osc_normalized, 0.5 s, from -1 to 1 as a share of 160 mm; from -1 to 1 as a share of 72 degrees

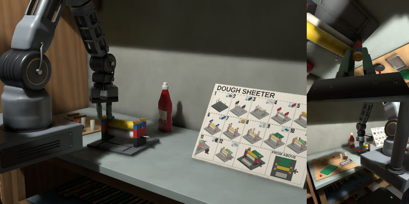R 386 27 108, 0 0 -100, -86 52 0, 20. Base. Camera -605 -1067 483, 74 64 -22, 66 -75 0

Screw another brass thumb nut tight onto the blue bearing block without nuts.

[0.002, -0.002, 0.000, 0.006, 0.002, -0.759, 0.69, 0.000, 0.000, 0.000]
